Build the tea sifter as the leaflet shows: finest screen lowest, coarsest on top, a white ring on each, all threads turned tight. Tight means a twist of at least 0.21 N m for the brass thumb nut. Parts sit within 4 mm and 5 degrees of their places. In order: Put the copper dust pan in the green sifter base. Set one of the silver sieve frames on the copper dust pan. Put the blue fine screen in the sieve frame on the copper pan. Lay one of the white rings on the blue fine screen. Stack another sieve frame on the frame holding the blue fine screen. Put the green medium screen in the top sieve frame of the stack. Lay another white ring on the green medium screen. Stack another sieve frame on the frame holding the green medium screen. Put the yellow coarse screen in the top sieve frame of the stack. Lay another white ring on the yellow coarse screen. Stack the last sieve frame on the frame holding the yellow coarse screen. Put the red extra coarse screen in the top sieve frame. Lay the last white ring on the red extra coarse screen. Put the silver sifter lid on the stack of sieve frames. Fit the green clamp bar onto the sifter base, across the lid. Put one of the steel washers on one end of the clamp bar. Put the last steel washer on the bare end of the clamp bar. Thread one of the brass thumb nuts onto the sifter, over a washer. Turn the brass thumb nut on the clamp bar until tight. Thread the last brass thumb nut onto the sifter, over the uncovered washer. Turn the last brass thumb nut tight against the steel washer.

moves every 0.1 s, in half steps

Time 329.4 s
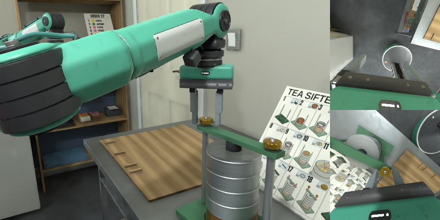C516 R522557396500600500402500521040e457522332 L382546560500600500551500414110e305519604

R496498499498392499500
R498498499499386498500e501496502
R498496499501384498500
R498496499500386500500
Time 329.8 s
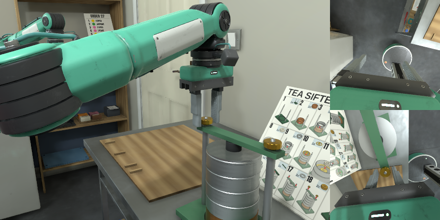C516 R521557396500600500418500443040e457522332 L382546560500600500551500414110e305519604

R498498499498386499500
R498500501501388498500
R498498501501388498500e501494502
R498498499498386499500
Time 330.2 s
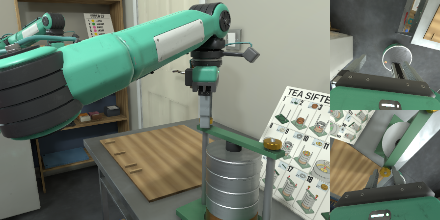C516 R521557396500600500487500401040e457523332 L382546560500600500551500414110e305519604

R498496499498384499500
R498498499500386500500
R498498499501386498500
R498498499501388498500
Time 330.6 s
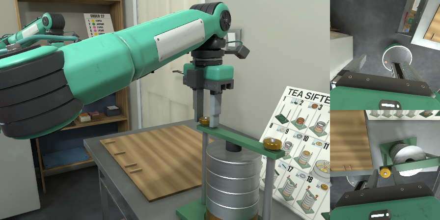C516 R522557396500600500565500424040e457523332 L382546560500600500551500414110e305519604

R496498499500386500500e501496502
R498498499500386500500
R498496501501384498500
R498498501499386498500
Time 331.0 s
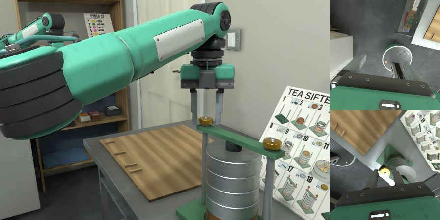C516 R521557396500600501600500497040e457523332 L382546560500600500551500414110e305519604

R498498499498386499500
R498498499498388499500e501496502
R498498499500386500500
R496498499500386500500
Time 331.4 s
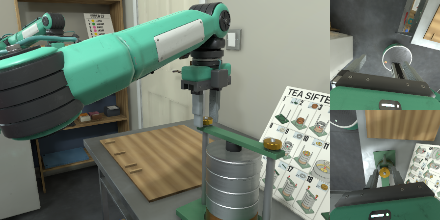C516 R522557396500600500569500572040e457523333 L382546560500600500551500414110e305519604

R496498499500386500500
R498498499499388498500e503500503
R498498499499386498500
R498498499500394500500
